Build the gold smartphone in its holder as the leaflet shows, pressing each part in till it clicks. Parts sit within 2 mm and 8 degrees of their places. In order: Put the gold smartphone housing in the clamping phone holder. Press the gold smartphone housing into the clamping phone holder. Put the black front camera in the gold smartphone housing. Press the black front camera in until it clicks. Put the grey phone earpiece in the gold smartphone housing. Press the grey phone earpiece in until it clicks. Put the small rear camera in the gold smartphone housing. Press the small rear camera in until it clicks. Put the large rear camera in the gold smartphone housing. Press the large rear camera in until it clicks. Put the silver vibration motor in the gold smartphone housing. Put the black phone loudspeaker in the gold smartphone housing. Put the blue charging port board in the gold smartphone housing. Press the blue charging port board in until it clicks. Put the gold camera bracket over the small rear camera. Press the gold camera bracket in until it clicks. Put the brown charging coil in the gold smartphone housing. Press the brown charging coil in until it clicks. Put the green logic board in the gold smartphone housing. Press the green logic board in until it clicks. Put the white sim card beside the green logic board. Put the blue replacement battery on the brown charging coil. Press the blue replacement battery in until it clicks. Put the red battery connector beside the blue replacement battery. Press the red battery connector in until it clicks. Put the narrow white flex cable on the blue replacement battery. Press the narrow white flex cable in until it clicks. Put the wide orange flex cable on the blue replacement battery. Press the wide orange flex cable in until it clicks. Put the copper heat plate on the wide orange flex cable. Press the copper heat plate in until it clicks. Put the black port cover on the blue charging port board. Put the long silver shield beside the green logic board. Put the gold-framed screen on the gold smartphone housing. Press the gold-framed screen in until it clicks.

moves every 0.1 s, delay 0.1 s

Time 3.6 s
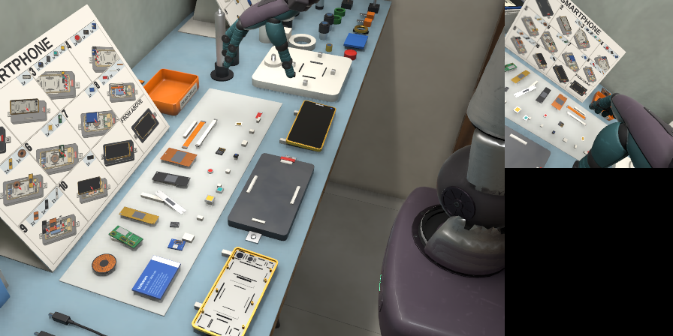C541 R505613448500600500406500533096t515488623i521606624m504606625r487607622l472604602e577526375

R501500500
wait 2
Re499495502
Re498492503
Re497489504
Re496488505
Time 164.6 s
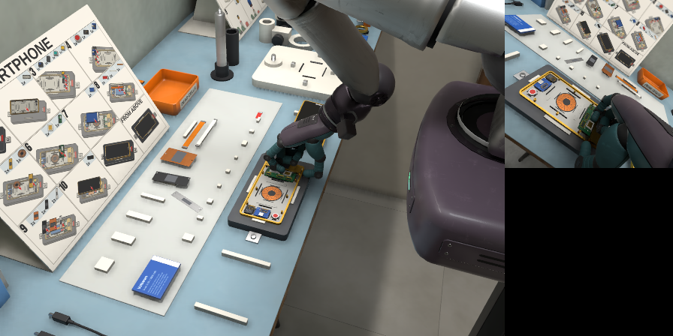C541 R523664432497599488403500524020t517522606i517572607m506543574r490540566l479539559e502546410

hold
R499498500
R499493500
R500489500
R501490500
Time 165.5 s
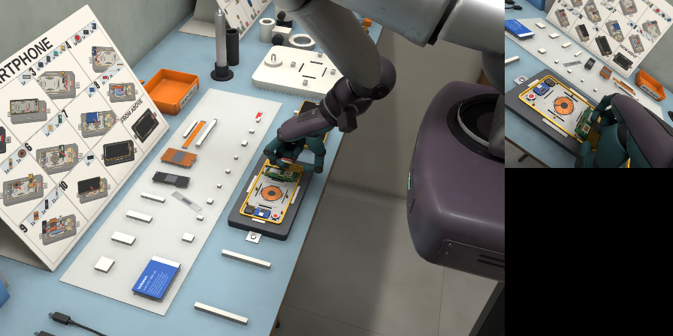C541 R522661432497599488403500524020t517522606i517572607m506543574r490540566l479539559e502543409

R515504496499500493500
R514504496
R507503498499499497500
R503504499
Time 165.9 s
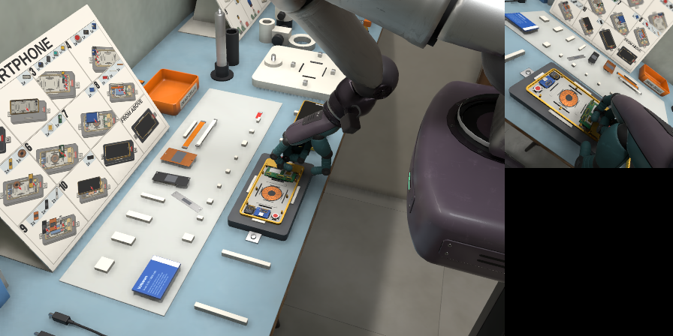C541 R526662431503599487403506524020t517522606i517572607m506543574r490540566l479539559e502544409

R501505500
R501505499500500500500
R500504500
R501502500i500500501
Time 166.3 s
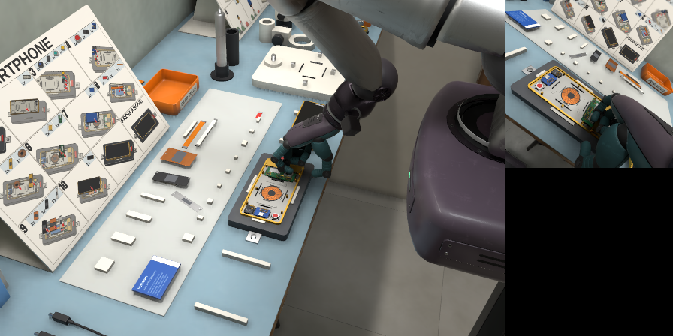C541 R526664431503599486403506523020t517522606i517572607m506543574r490540566l479539559e502545409

R501500500
R501493500
R501487500i499501501e499489493
R501488500
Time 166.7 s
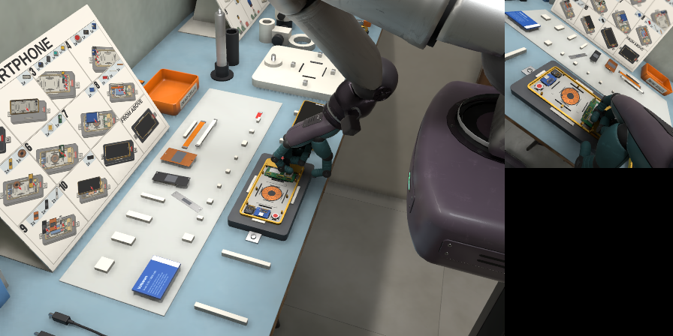C541 R526662431503599487403506524020t517522606i517572608m506543574r490540566l479539559e502544409

R501493499
hold
hold
hold
R493496492t498492503i499508502
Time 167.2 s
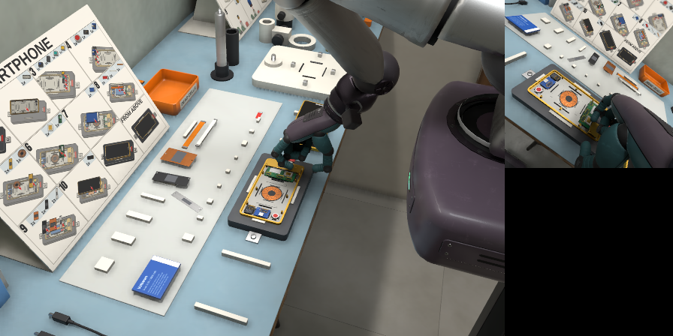C541 R527660431503599486403506523020t517522606i517572608m506543574r490540566l479539559e502542408

R483494483500501501500
R470494471501502501500
R462497463501502501500e491482456
R457499459501502501500t500499500e491482449
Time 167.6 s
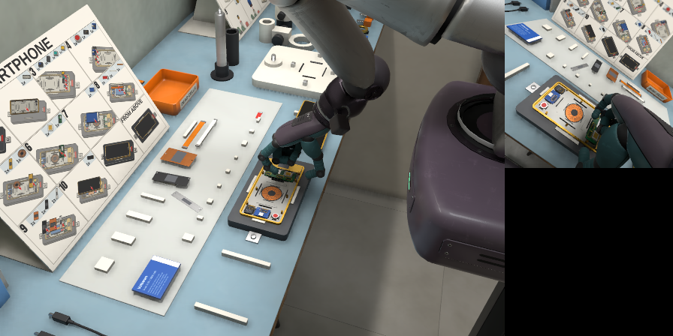C541 R517659422502599487403505525032t515514609i516580610m506543574r490540566l479539559e499536397

R456500457500502502500e494483450
R455499457500502502500e498483451
R456499457500502502500e500483451
R456499457501502502500
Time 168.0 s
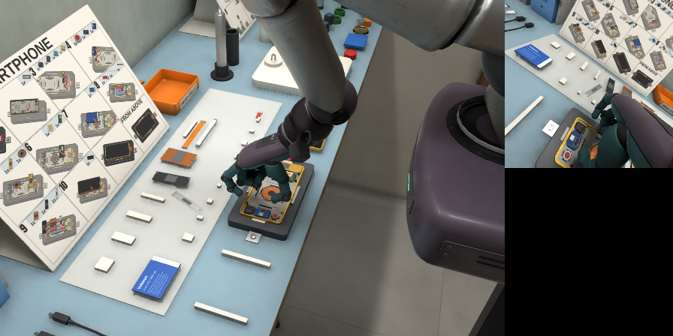C541 R500659406500599487404503528033t515514609i516580610m506543574r490540566l479539559e498530379

R455499457501502502500
R455499458500503502500
R456499458
R456500458500502502500e508494458
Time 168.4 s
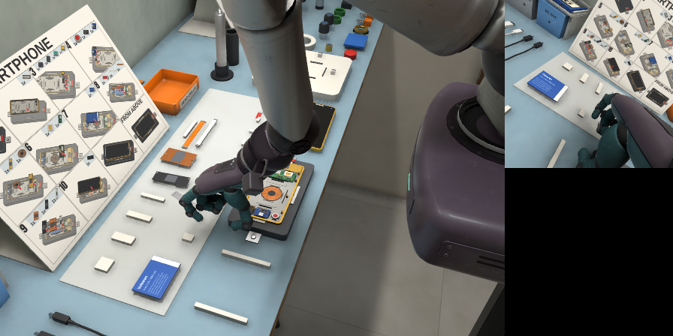C541 R481659388497599488405501531033t515514609i516580610m506543574r490540566l479539559e501525364

R457500459501502502500
R465504466
R476506476
R488506489
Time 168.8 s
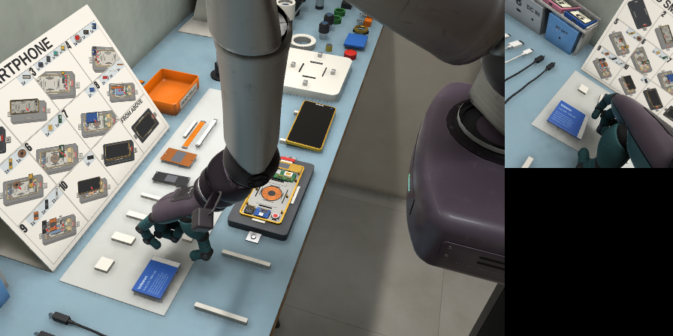C541 R470660377496599489405500532033t515514609i516580610m506543574r490540566l479539559e503526352

R496503496500501501500
R500500500
hold
hold
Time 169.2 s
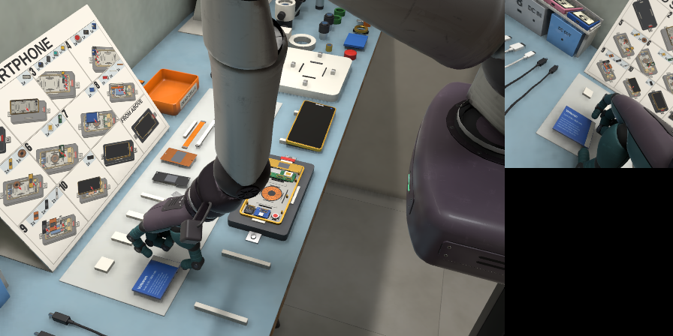C541 R468661376495599489406499533033t515514609i516580610m506543574r490540566l479539559e503527350

hold
hold
R501499502
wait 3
R495506498
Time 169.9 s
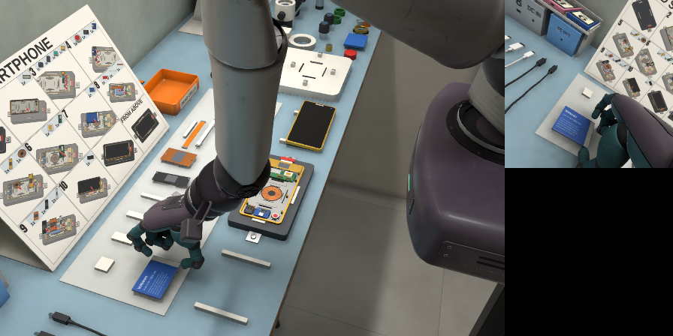C541 R468661377495599489406499533033t515514609i516580610m506543574r490540566l479539559e503527350

R491512496
R492516496
R496514498
hold
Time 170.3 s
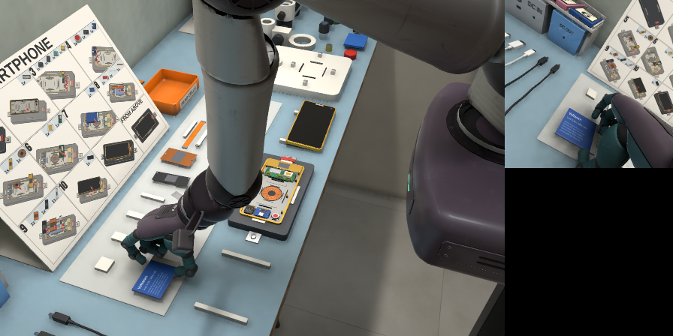C541 R465666375495599489406499533033t515514609i516580610m506543574r490540566l479539559e501532350

R501503500
hold
hold
hold
Rt501504498i501495498
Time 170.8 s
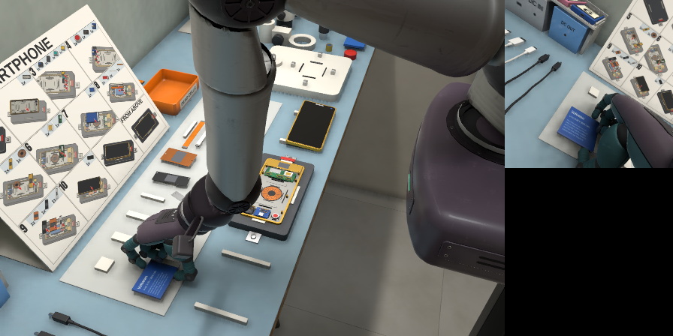C541 R465667375495599489406499533033t515514609i516580610m506543574r490540566l479539559e500533349

Rt501505498
hold
Rt500500501i499500500
Rt500503500i500498500m500500498r500501498l500500498
Rm500500497r500500497
R501499501i500497499m500500497l501500497
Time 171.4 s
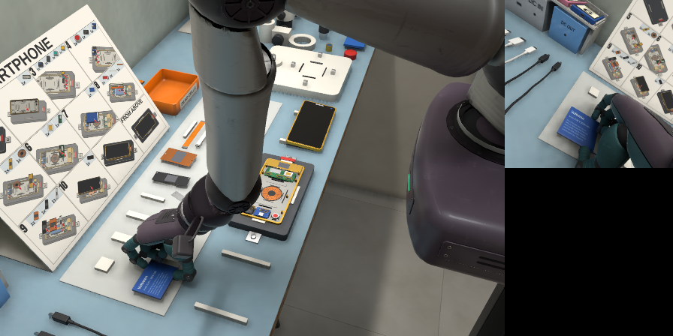C541 R465667375495599489406499533028t516517608i516577609m506543572r490540563l479539558e500533349

R501497501m500500497r500500497
R501495501m500500497r500500497l501501498
R501493501t500504498i501496498m500500497l500500498
R501492500t500505498i501495498m500500497r499501498l500500498
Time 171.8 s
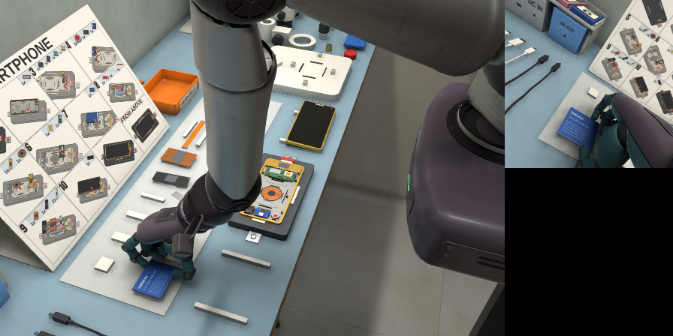C541 R465665375495599489406499533027t516517607i516577608m506544568r491540560l479540555e501531350

R501493500t500506498i501494498m500500497r499501498l500500498
R501496500500500500500m500500497r500501498l500501498
Rm500500497r500501498l500501498
Rm500501498r500501498
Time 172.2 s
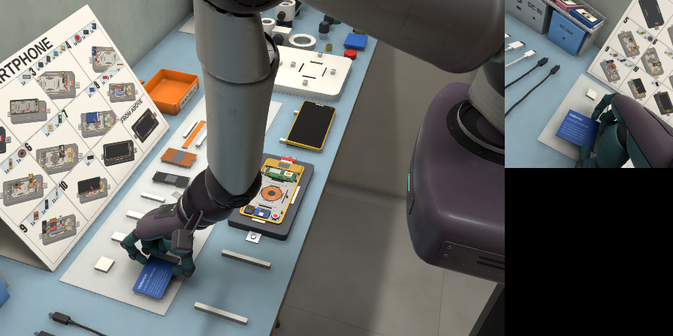C541 R465664375495599489406499533027t516518607i516577608m506544564r490542557l478541552e501530350

hold
R502497501m500501499r500501498l500501499
R506489506
R513480513499500501500
R525479525497500501500e503482526
